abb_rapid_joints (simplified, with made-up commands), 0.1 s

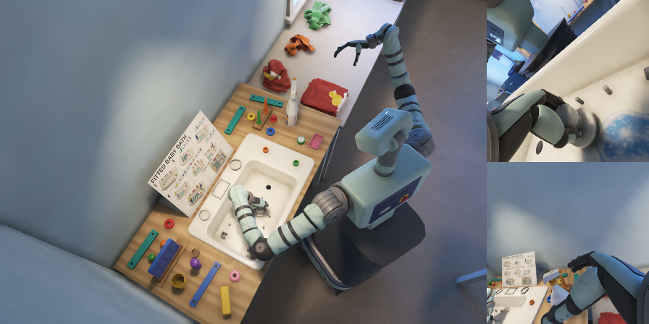R joints 69 49 4 77 136 -111 75, 550 -215 461, -30 83 -47, 94 35 0, 81, tips 12 -9 103, 18 88 104, 3 89 106. L joints 0 69 -1 102 143 -119 -68, 293 412 34, 0 0 -100, 50 87 0, 20, tips 14 -23 104, 19 -56 105, 3 -54 104. Torso joints 224. Base. Camera -210 664 1597, 44 -18 -88, -51 -86 -8
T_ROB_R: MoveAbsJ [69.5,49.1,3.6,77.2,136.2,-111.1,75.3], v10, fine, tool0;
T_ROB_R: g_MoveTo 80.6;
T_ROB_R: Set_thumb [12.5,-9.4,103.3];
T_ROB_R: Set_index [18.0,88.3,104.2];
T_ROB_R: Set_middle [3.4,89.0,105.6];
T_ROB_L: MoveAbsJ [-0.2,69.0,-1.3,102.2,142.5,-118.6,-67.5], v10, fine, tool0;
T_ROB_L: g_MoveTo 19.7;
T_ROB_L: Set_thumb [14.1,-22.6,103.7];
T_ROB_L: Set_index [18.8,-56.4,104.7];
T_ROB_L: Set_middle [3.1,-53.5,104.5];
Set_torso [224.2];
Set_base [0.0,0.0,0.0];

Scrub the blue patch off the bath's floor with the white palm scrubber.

T_ROB_R: MoveAbsJ [69.6,49.0,3.6,77.2,136.1,-111.1,75.3], v10, fine, tool0;
T_ROB_R: Set_thumb [12.7,-9.4,103.3];
T_ROB_R: Set_index [18.0,88.8,104.3];
T_ROB_R: Set_middle [3.7,89.0,105.6];
T_ROB_L: MoveAbsJ [-0.6,68.6,-1.1,101.4,142.0,-118.7,-68.5], v40, fine, tool0;
T_ROB_L: g_MoveTo 5.0;
T_ROB_L: Set_thumb [17.6,-50.0,92.6];
T_ROB_L: Set_index [16.9,-35.4,96.7];
T_ROB_L: Set_middle [3.9,-45.1,100.7];
